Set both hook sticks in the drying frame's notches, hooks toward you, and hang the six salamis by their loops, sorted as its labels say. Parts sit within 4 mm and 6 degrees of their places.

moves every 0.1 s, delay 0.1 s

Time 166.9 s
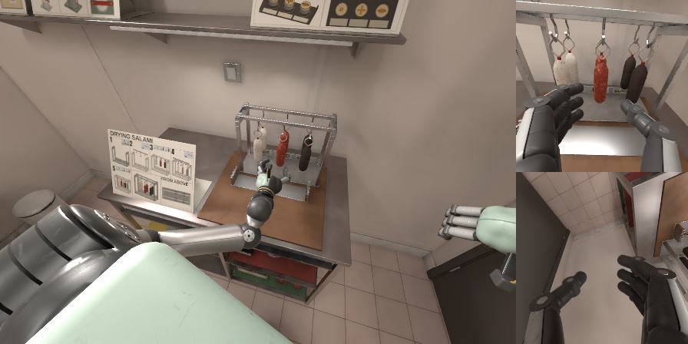C546 R614600301527587541416501554045t500468645i523531646m500531647r477531646e633519212 L517636389528519594596500471055t500537645i523464647m500464647r477464647e425628305

L495500489487503503500e486489508
L496499492490502502500
L498499495494502502500
L499500497497501501500
hold
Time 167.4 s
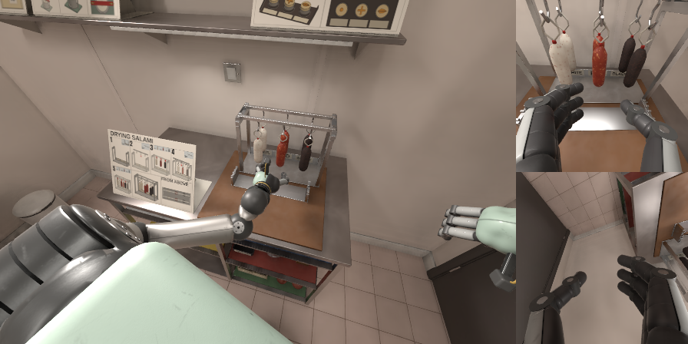C546 R614600301527587541416501554045t500468645i523531646m500531647r477531646e633520212 L516637385531537587594499466055t500537645i523464647m500464647r477464647e419624307

hold
hold
hold
hold
hold
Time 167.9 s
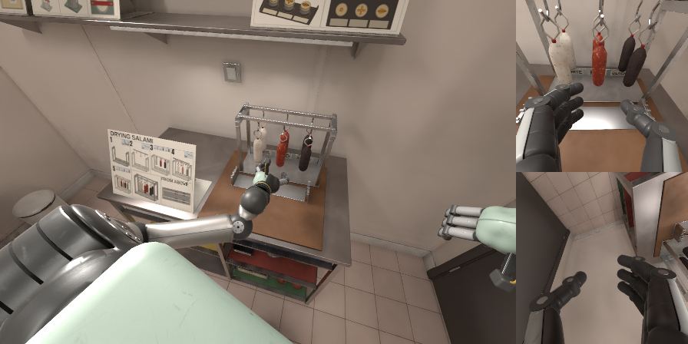C546 R614600301527587541416501554045t500468645i523531646m500531647r477531646e633520212 L516637385532538587594499466055t500537645i523464647m500464647r477464647e418624307

hold
hold
hold
hold
hold
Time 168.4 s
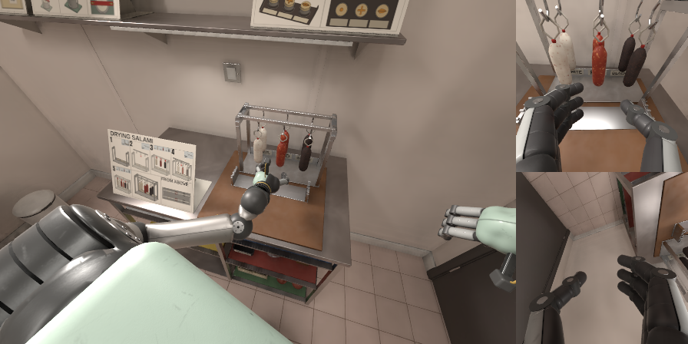C546 R614600301527587541416501554045t500468645i523531646m500531647r477531646e633520212 L516637385532538587594499466055t500537645i523464647m500464647r477464647e418624307

done
